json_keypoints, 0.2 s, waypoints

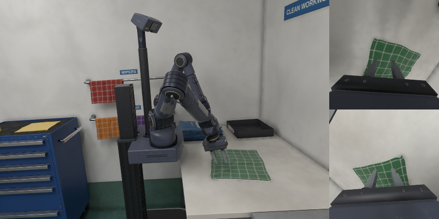R 353 -283 905, 31 1 -95, -86 43 -28, 39. L 383 38 905, 32 -5 -95, 94 14 31, 39. Base. Camera 120 -1312 1420, -3 97 -22, 100 2 -7
{"right": {"points": [315.7, -284.1, 1019.1, 378.1, -295.8, 913.1, 327.4, -270.7, 896.9]}, "left": {"points": [344.9, 44.3, 1019.0, 410.6, 42.6, 914.3, 355.1, 34.2, 896.2]}, "base": [0.0, 0.0, 0.000]}

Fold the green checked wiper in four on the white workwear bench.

{"right": {"points": [356.2, -293.4, 1024.6, 414.0, -306.4, 915.7, 363.8, -272.7, 902.7]}, "left": {"points": [355.7, 9.7, 1024.9, 418.1, 16.0, 918.0, 361.0, -1.6, 901.6]}, "base": [-0.2, 0.1, 0.000]}
